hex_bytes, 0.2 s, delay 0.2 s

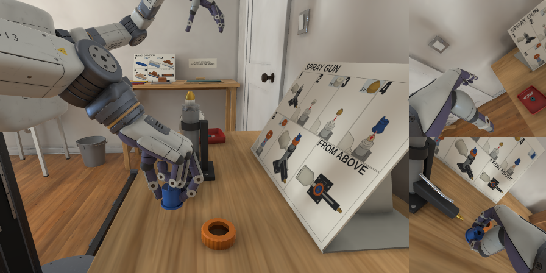R -58 214 358, 0 100 0, 100 0 3, 25, tips 15 26 124, 24 65 125, 7 66 125, -10 40 59, -21 40 53. L 0 -103 926, 0 100 0, -100 0 -4, 96, tips 15 12 123, 21 -106 124, 4 -106 125, -13 -107 122, -28 -104 102. Camera 276, 0 31 95, 100 1 0

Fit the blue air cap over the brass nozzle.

93C83661C7FE8037F3E658008008008008008008008008007FB80A7F4800800800800800800800800800000800800800800800800800800800800800800800800800
